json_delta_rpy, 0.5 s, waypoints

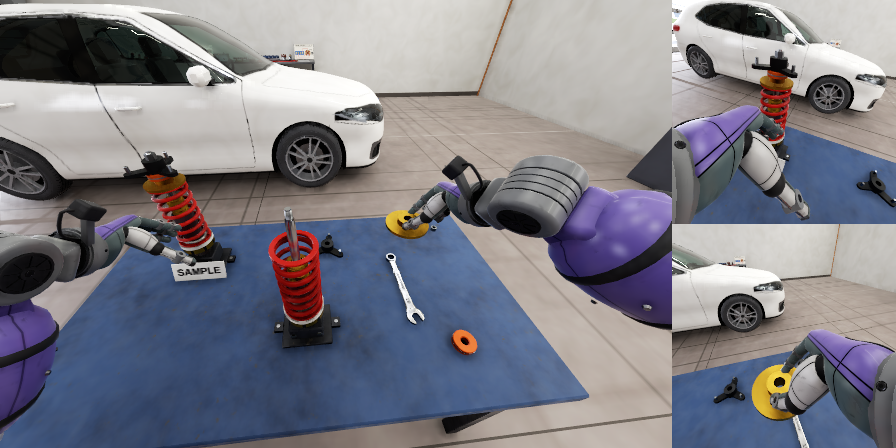R 566 -72 976, 16 55 -82, 96 -26 1, 19, tips 16 25 124, 16 73 125, 7 44 63, -10 43 56. L 437 372 951, 50 -40 -77, -62 -78 1, 96, tips 15 12 123, 21 -105 124, 4 -106 126, -12 -107 122. Base. Camera 186 15 1265, 75 14 -65, 18 -98 0

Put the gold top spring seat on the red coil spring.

{"right": {"position": {"x": -106.5, "y": 107.3, "z": 118.7}, "rotation": {"roll": 0.2, "pitch": 0.4, "yaw": 18.0}, "grip": 0.03, "thumb": {"thumb_x": 2.9, "thumb_y": 24.1, "thumb_z": -7.1}, "index": {"index_x": 2.5, "index_y": -24.7, "index_z": -7.0}, "middle": {"middle_x": 0.0, "middle_y": 0.0, "middle_z": -0.1}, "ring": {"ring_x": 0.0, "ring_y": 0.0, "ring_z": -0.1}}, "left": {"position": {"x": -0.2, "y": 0.0, "z": 0.0}, "thumb": {"thumb_x": -0.6, "thumb_y": 0.9, "thumb_z": 0.0}, "index": {"index_x": 0.4, "index_y": -1.2, "index_z": -0.7}, "middle": {"middle_x": -0.5, "middle_y": -0.7, "middle_z": 0.1}}, "base": {"forward": 0.1, "left": 0.0, "turn_left": 0.0}}
